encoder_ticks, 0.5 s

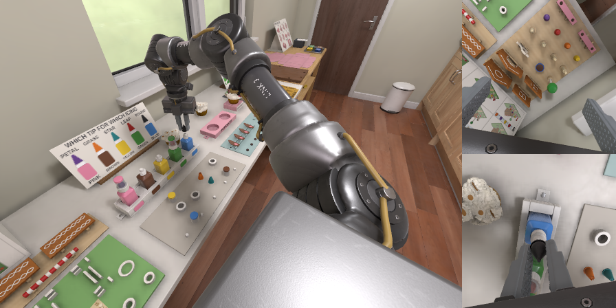R joints 113 31 -138 56 -71 36 -9, 635 -454 132, 0 0 -100, -84 -54 0, 18. L joints 156 37 -132 115 -75 46 -159, 421 321 333, 0 0 -100, -72 69 0, 110. Torso joints 677. Base. Camera 101 -66 554, 46 -59 -67, -79 -61 0
3336,2396,477,2689,1245,2456,1947,18,3825,2470,542,3358,1198,2572,239,110,677,0,0,2048

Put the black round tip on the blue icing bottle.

3321,2399,484,2691,1257,2445,1954,13,3824,2470,542,3358,1198,2572,239,110,677,0,0,2048
